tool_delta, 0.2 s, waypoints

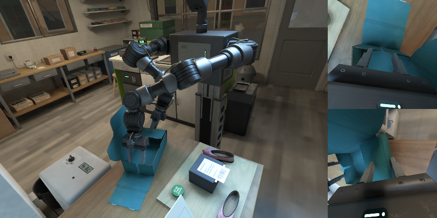R -114 593 765, -43 87 -26, 26 39 88, 46. L -176 595 542, -8 97 -24, -96 -1 29, 55. Base. Camera 1500, -4 52 86, 100 8 0

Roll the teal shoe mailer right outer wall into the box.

R499486506497500499496 L498499508501499500501 B500500500
